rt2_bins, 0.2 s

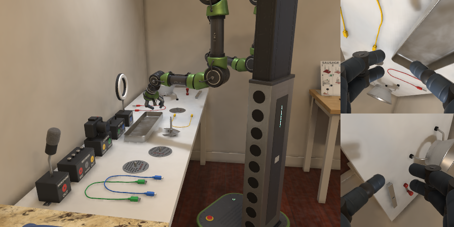R 551 -269 189, 70 1 -71, 66 37 65, 30, tips 0 -24 145, 12 23 146, -12 23 146. L 496 229 145, 28 -56 -78, 62 73 -30, 31, tips 0 25 145, 12 -23 146, -12 -23 146. Base. Camera -756 1328 653, 68 -66 -32, -70 -71 -3

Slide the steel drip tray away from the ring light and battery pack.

0 128 128 128 128 128 128 193 128 128 128 128 128 128 128 128 128 126 140 118 157 118 99 191 128 128 128 128 128 128 128 128 128 128 128 128
